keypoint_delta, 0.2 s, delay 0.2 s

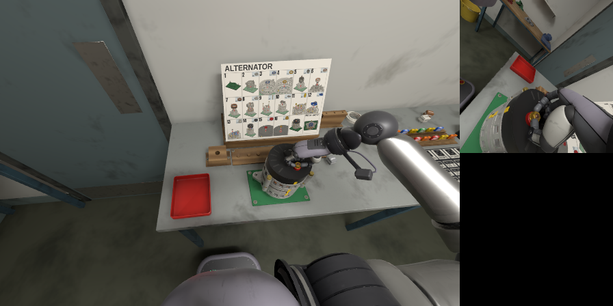R 198 423 253, -1 100 0, -97 -1 25, 4, tips 10 28 90, 16 52 92, 5 38 53, -9 36 47. Base. Head -6 54. Camera 617, 0 81 58, 100 0 0

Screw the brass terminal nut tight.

R499499501497501500507501502t511530471i508470469m500499501r500499500 B500500500
